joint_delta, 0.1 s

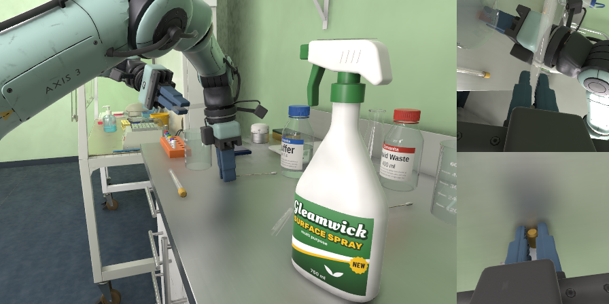R joints 13 43 23 69 -44 67 -117, 530 -244 13, 7 -7 -99, 71 71 0, 13. L joints -6 67 34 33 14 81 4, 520 -134 161, -22 -88 -42, -10 -41 91, 9. Torso joints 334. Camera -85 -548 240, 87 43 -25, 44 -90 -1

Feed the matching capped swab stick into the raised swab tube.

R515452512561511484499487 L501498500503500499500491
